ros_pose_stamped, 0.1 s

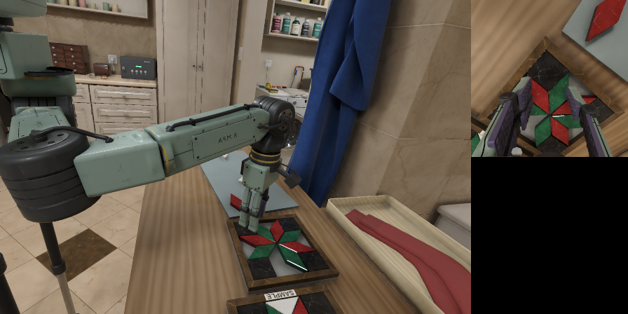R 688 -242 67, 0 0 -100, 78 62 0, 47. Base. Camera 468 -664 422, 31 86 -40, 95 -30 10
pose: {position: {x: 0.6877, y: -0.2420, z: 0.0670}, orientation: {x: 0.434, y: 0.901, z: -0.001, w: 0.000}}
gripper: {position: 0.0475}
base: {forward: 0.0000, left: 0.0000, turn_left: 0.000}

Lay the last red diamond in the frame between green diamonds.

pose: {position: {x: 0.6872, y: -0.1993, z: 0.0723}, orientation: {x: 0.462, y: 0.887, z: -0.001, w: 0.000}}
gripper: {position: 0.0470}
